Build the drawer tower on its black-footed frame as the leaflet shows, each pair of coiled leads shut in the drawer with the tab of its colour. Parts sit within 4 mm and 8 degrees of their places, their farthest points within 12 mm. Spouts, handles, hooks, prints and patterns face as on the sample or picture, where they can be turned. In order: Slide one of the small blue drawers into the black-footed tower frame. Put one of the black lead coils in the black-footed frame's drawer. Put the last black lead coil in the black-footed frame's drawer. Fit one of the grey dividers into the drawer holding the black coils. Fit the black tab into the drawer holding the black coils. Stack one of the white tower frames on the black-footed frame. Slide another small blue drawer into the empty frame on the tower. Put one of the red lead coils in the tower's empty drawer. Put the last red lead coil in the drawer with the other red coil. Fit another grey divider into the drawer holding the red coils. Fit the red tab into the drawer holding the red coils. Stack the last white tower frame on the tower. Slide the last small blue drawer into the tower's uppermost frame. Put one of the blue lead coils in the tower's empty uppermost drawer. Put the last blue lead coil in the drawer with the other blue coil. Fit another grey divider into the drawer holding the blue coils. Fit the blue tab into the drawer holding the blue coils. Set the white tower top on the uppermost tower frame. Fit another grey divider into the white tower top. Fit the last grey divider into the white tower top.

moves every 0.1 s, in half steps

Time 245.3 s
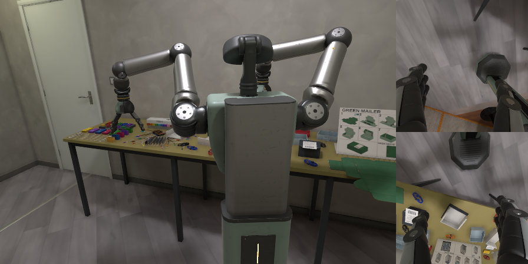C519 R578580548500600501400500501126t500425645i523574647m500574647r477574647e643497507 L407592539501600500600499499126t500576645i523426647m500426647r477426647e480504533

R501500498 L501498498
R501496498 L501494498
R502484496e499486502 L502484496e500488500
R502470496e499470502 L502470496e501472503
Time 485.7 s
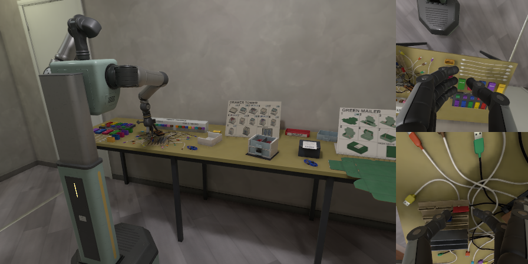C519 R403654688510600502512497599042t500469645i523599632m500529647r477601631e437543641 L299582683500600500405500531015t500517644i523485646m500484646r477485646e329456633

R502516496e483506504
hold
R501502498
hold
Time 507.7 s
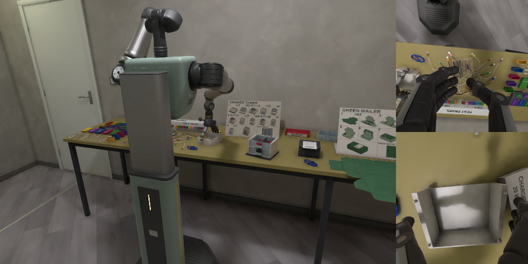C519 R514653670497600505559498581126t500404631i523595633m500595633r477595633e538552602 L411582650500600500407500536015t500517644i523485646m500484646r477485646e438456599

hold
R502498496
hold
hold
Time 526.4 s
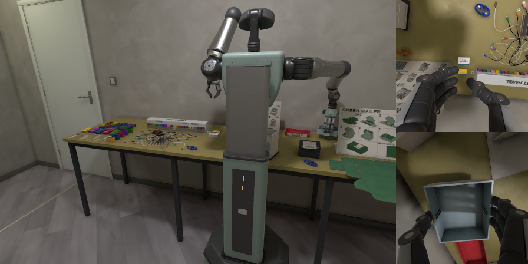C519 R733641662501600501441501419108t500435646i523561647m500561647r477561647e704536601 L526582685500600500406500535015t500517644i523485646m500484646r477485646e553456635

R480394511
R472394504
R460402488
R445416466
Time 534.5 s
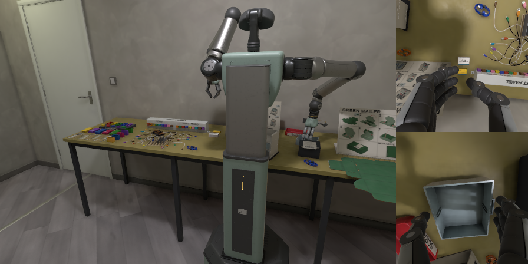C519 R687653640494600503441499419126t500426645i523572646m500572647r477572647e712536581 L525582685500600500406500535015t500517644i523485646m500484646r477485646e553456635

R497502501494500482500
R496500498
R497498497499500497500
hold
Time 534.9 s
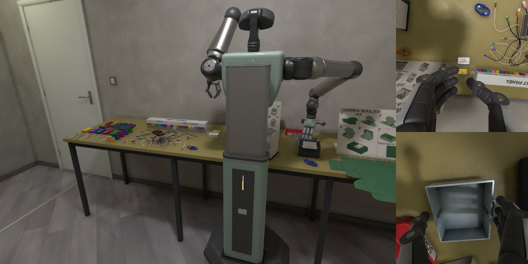C519 R687653640500600500441500419126t500426645i523572646m500572647r477572647e710536586 L525582685500600500406500535015t500517644i523485646m500484646r477485646e553456635

hold
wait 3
R497498501
hold
hold
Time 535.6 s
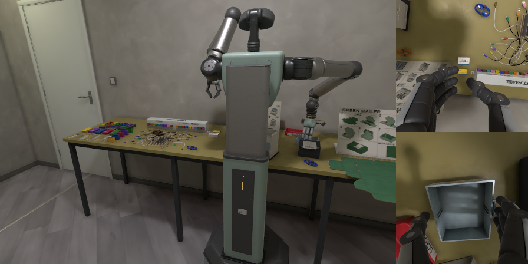C519 R687653640500600500441500419126t500426645i523572646m500572647r477572647e710536586 L525582685500600500406500535015t500517644i523485646m500484646r477485646e553456635

hold
R498502499500498500500
R497506501
hold
hold
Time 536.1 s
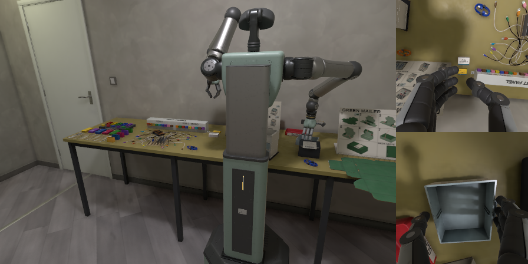C519 R687655640500600500442500418126t500426645i523572646m500572647r477572647e710536587 L525582685500600500406500535015t500517644i523485646m500484646r477485646e553456635

R498498499
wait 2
Rt500504500i500495500m500497500r500497500
Rt500508500i500492500m500493500r500493500
Rt500511500i500490500m500491500r500490500
Rt500511500i500495500m500490500r500490500
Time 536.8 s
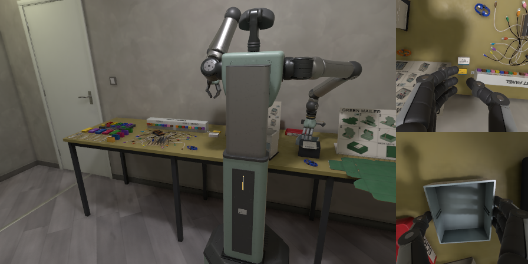C519 R687655640500600500442500418111t500435645i523563646m500563647r477563647e710536587 L525582685500600500406500535015t500517644i523485646m500484646r477485646e553456635

Ri500494500m500496500r500496500
Rt500497501i500499501m500501500r500501500
Rt500500502i500497501m500500501r500498501
Rt500505503i500496501m500497501r500496501
Rt500508502i500494501m500495501r500495501
Ri500495501
Rt500508501i500494500m500495500r500494500
hold
Rt500508501
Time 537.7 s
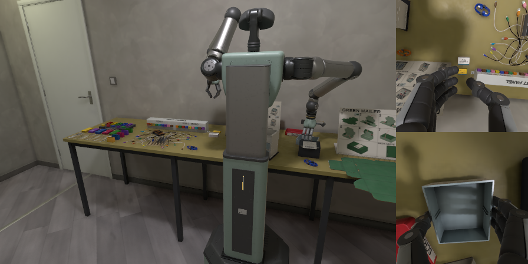C519 R687655640500600500442500418108t500434645i523560646m500561647r477561646e710536586 L525582685500600500406500535015t500517644i523485646m500484646r477485646e553456635

hold
R496490498
R496476498
R498454499
R498432499
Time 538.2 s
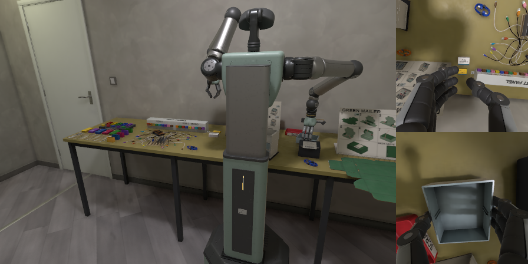C519 R687650640500600500442500418108t500434645i523560646m500561647r477561646e711534585 L525582685500600500406500535015t500517644i523485646m500484646r477485646e553456635

R497414501
R497406501
R498404499498500499500e503454486
R498406499
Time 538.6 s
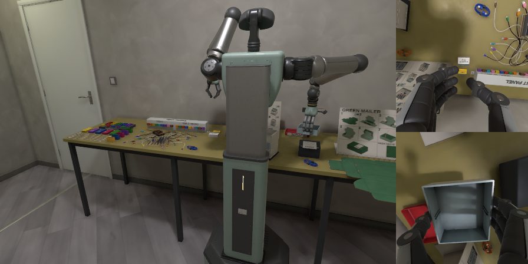C519 R687631640500600500442500418108t500434645i523560646m500561647r477561646e712526580 L525582684500600500406500535015t500517644i523485646m500484646r477485646e553456635

R497408501
R498414499
R498428499e499468491
R498446499e496466498
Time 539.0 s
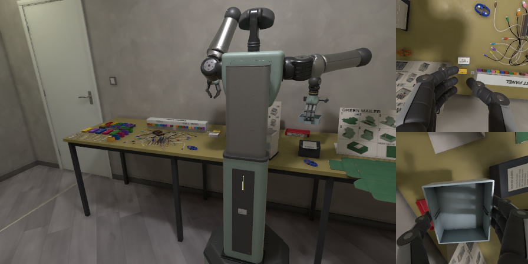C519 R687613640500600500442500419108t500434645i523560646m500561647r477561646e713518576 L525582685500600500406500535015t500517644i523485646m500484646r477485646e553456635

R496468500e493470506
R496486500
R498496499
hold
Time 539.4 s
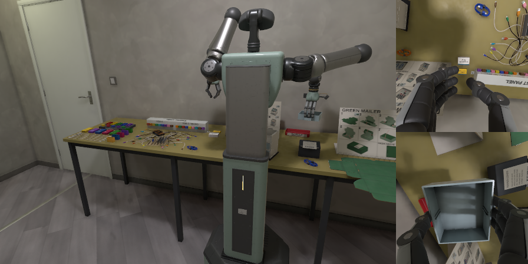C519 R687609640500600500442500418108t500434645i523560646m500561647r477561646e712514576 L525582685500600500406500535015t500517644i523485646m500484646r477485646e553456634

hold
hold
hold
B496503502
B490508504
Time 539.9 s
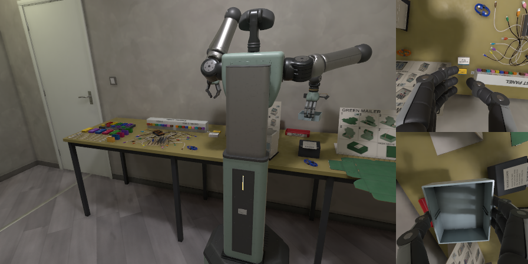C519 R687609641500600500442500418108t500434645i523560646m500561647r477561646e711514576 L525582684500600500406499535015t500517644i523485646m500484646r477485646e552456634

B482514507
B475519509
B468524512
B463528514
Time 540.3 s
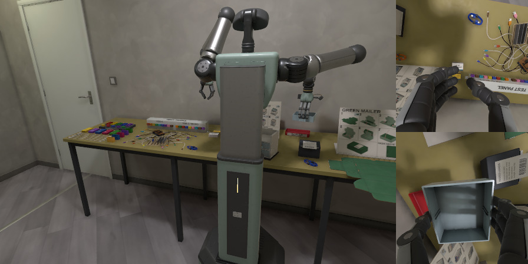C519 R674609637500600500444500417108t500434645i523560646m500561647r477561646e700514573 L511582676500600500405500533015t500517644i523485646m500484646r477485646e539456627

B458532516
B453535518
B449538519
B446540521
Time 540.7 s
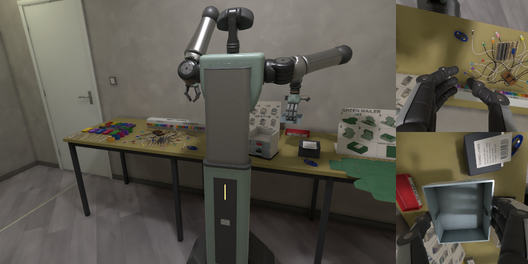C519 R649609629500600500449499414108t500434645i523560646m500561647r477561646e678514567 L484582660499600500404499527015t500517644i523485646m500484646r477485646e515456612

B445541521
B443542522
B444542521
B445541521
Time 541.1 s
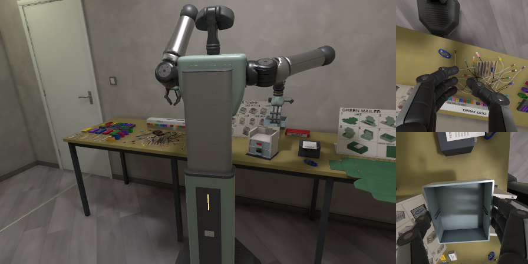C519 R618609617500600500455500411108t500434645i523560646m500561647r477561646e653514557 L452582637500600500402500521015t500517644i523485646m500484646r477485646e486456592

B449538520
B451537519
B454534518
B460530515
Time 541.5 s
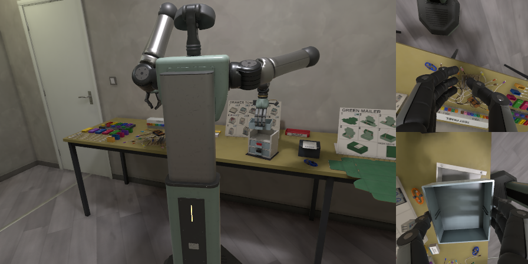C519 R592609606500600500460500408108t500434645i523560646m500561647r477561646e630514548 L425582616500600500401500516015t500517644i523485646m500484646r477485646e462457573

B465526513
B472522511
B479516509
B485512506
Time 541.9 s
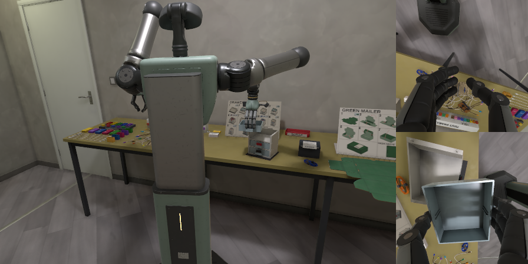C519 R577609598500600500463500407108t500434645i523560646m500561647r477561646e617514542 L409582602500600500401500512015t500517644i523485646m500484646r477485646e448457561

B493506502
hold
hold
R512502492500504500500
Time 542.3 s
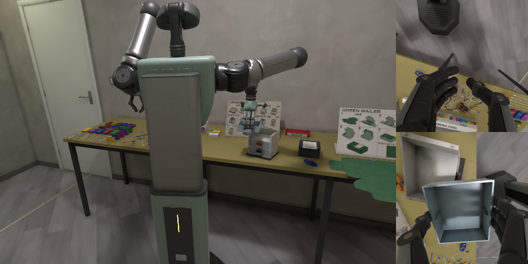C519 R575609597500600500463500407108t500434645i523560646m500561647r477561646e615514541 L408582601500600500401500512015t500517644i523485646m500484646r477485646e446457559

R519502480500510500500
R532504465500518500500
R543506459500524500500
R550510458500526500500
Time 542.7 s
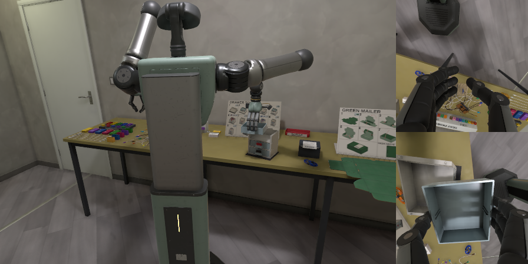C519 R582611591500600500452499412108t500434645i523560646m500561647r477561646e619517533 L408582601500600500401500512015t500517644i523485646m500484646r477485646e446456559

R551510460497526501500
R541508469497520501500
R525504480500514500500
R509500489
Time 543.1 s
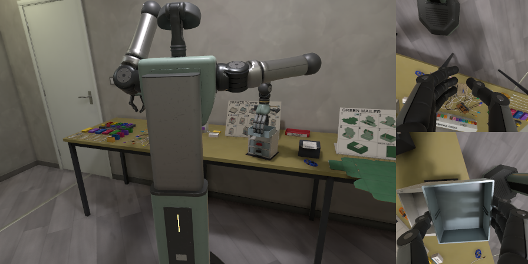C519 R591613585498600499439498421108t500434645i523560646m500561647r477561646e622521523 L408582601500600500401500512015t500517644i523485646m500484646r477485646e446456559

Ri500494501
hold
hold
hold
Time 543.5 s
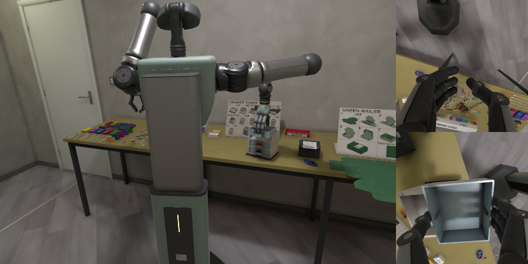C519 R592613585499600499439498421108t500434645i523560646m500561647r477561646e622521522 L408582601500600500401500512015t500517644i523485646m500484646r477485646e446456559

hold
hold
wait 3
R502498516
R509500536
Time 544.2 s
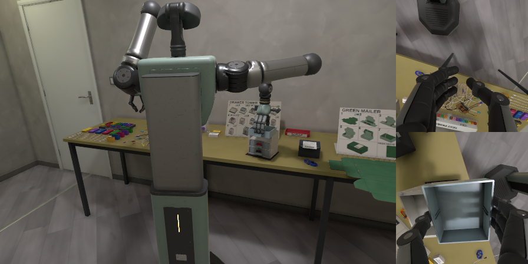C519 R592613586499600499439498421108t500434645i523560646m500561647r477561646e622521523 L408582601500600500401500512015t500517644i523485646m500484646r477485646e446456559

R513502553
R514502560503502499500e481484551
R513500557
R511500548
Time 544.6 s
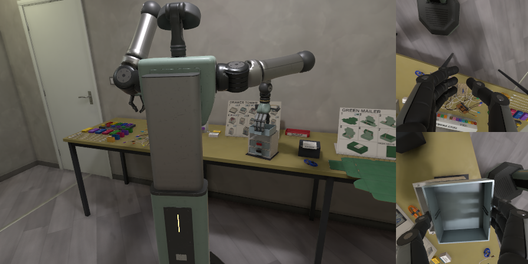C519 R596614598499600499438499421108t500434645i523560646m500561647r477561646e619518533 L408582601500600500401500512015t500517644i523485646m500484646r477485646e446457559

R505506526
R501510509
R498514499
R499512497
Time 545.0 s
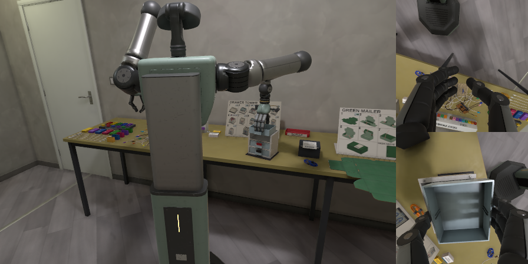C519 R596617602499600500438499421108t500434645i523560646m500561647r477561646e617519537 L408582601500600500401500512015t500517644i523485646m500484646r477485646e446456559

R497508497
hold
hold
hold
hold
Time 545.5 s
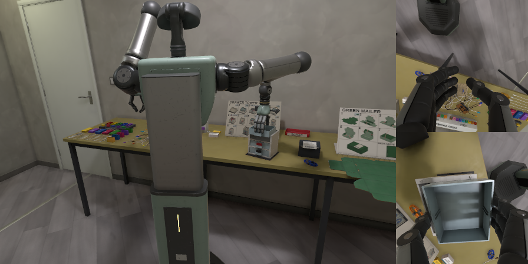C519 R596618602499600500438499421108t500434645i523560646m500561647r477561646e617519537 L408582601500600500401500512015t500517644i523485646m500484646r477485646e446456559

hold
R499496497
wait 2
R497508497
R497522497
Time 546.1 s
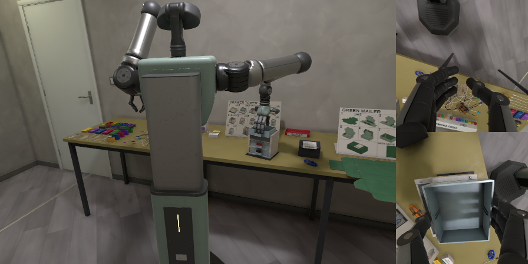C519 R596620602499600500438499421108t500434645i523560646m500561647r477561646e617520537 L408582601500600500401500512015t500517644i523485646m500484646r477485646e446456559

R497532497
R498532499
R498526499500500500500
R497518497
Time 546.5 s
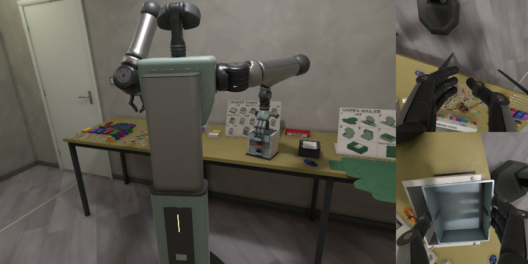C519 R596626602499600499438499421108t500434645i523560646m500561647r477561646e617522539 L408582601500600500401500512015t500517644i523485646m500484646r477485646e446456559

R497508497
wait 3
Rt500506501i500495501m500497501r500497501
Rt500502500i500498500m500499500r500499500
Rt500499500i500501500m500501500r500501500
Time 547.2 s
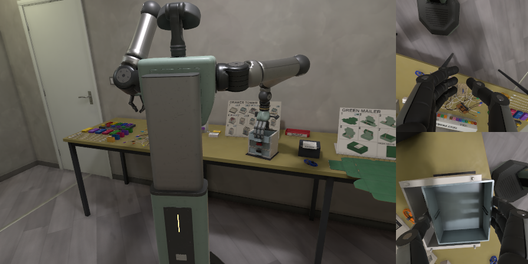C519 R596627602499600500438499421111t500433645i523561646m500561647r477561646e617523539 L408582601500600500401500512015t500517644i523485646m500484646r477485646e446456559

hold
Ri500501500m500501500r500501500
Rt500499500i500501500m500501500r500501500
Rt500497500i500503500m500503500r500503500
Rt500495500i500507500m500506500r500506500
Rt500498500
hold
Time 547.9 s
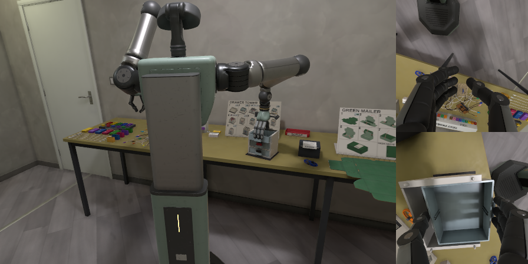C519 R596627602499600500438499421120t500430645i523569646m500568647r477568646e617523539 L408582601500600500401500512015t500517644i523485646m500484646r477485646e446456559

Rt500502500
hold
R498496499501500498500
R497490497510500491500i500499500
R495482496519500484500
R498480499521500485500
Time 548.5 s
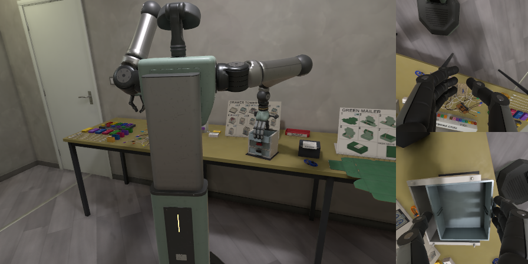C519 R596625602506599509438511422120t500431645i523568646m500568647r477568646e618523535 L408582601500600500401500512015t500517644i523485646m500484646r477485646e446456559

R505482509518500488500
R514490519
R518496525503500497500e495506513
R514500523e494506515
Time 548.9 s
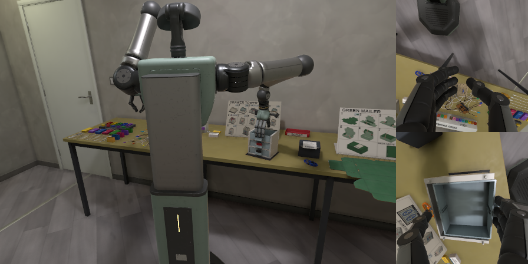C519 R600624606511598515439518423120t500431645i523568646m500568647r477568646e619523534 L408582601500600500401500512015t500517644i523485646m500484646r477485646e446457558

R510500513e495504511 Le498498506
R505496504e496500509
R501494498e498498506
R494482493i500500501e501498498
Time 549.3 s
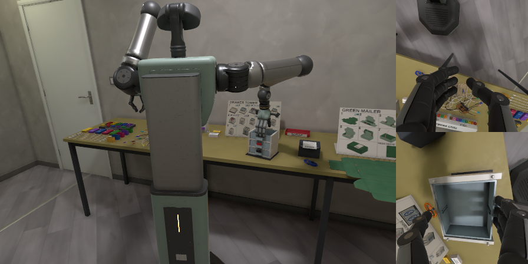C519 R601623608511598515439518423120t500431645i523568646m500568647r477568646e619523535 L408582601500600500401500512015t500517644i523485646m500484646r477485646e446457558

R492468488497500501500
R501466483488500508500
R511468483481500514500
R515476485481500516500e491482516
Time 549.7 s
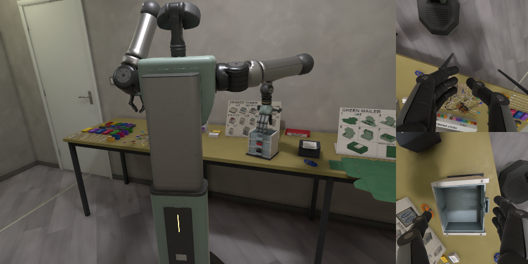C519 R602617604503600505438506422120t500431645i523568647m500568647r477568646e619521534 L408582601500600500401500512015t500517644i523485646m500484646r477485646e446456559

R512486487484500513500e490484520
R505492493491500507500e495496513
R500496496
hold
